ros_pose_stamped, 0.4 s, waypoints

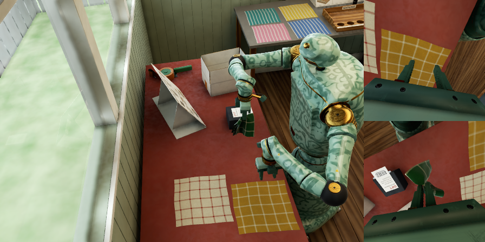R 406 -23 221, 0 0 -100, 16 99 0, 7. L 362 270 111, -1 -1 -100, -100 0 1, 50. Base. Camera 696 1115 1353, 1 -72 -70, -99 9 -11
right_pose: {position: {x: 0.4058, y: -0.0230, z: 0.2215}, orientation: {x: 0.083, y: 0.997, z: 0.000, w: 0.000}}
right_gripper: {position: 0.0070}
left_pose: {position: {x: 0.3620, y: 0.2697, z: 0.1107}, orientation: {x: 0.707, y: -0.707, z: -0.001, w: 0.007}}
left_gripper: {position: 0.0498}
base: {forward: 0.0000, left: 0.0000, turn_left: 0.000}

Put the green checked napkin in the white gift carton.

right_pose: {position: {x: 0.4067, y: -0.1147, z: 0.2953}, orientation: {x: 0.197, y: 0.980, z: 0.001, w: -0.004}}
right_gripper: {position: 0.0040}
left_pose: {position: {x: 0.3620, y: 0.2694, z: 0.1108}, orientation: {x: 0.707, y: -0.707, z: -0.001, w: 0.006}}
base: {forward: 0.0000, left: 0.0001, turn_left: 0.000}
